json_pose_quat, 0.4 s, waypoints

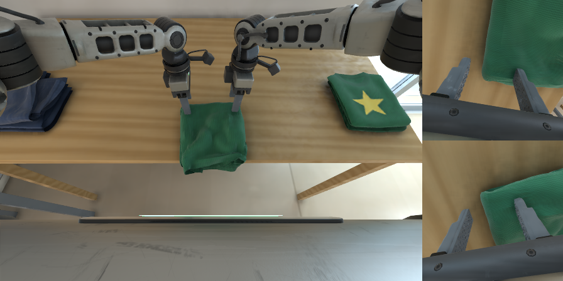R 495 -75 46, -13 8 -99, -99 -4 13, 59. L 484 76 47, -12 -9 -99, -99 -5 12, 60. Base. Head 0 62. Camera 104 0 501, 47 0 -88, 0 -100 0
{"right": {"position": [0.495, -0.075, 0.046], "rotation": [0.014, 0.719, -0.691, -0.076], "gripper": 0.059}, "left": {"position": [0.484, 0.076, 0.047], "rotation": [0.073, 0.724, -0.686, -0.013], "gripper": 0.060}, "base": [0.000, 0.000, 0.000], "head": [-0.001, 1.081]}

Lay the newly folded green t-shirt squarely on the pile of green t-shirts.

{"right": {"position": [0.494, -0.075, 0.021], "rotation": [0.013, 0.719, -0.691, -0.076]}, "left": {"position": [0.484, 0.076, 0.022], "rotation": [0.073, 0.724, -0.686, -0.012]}}
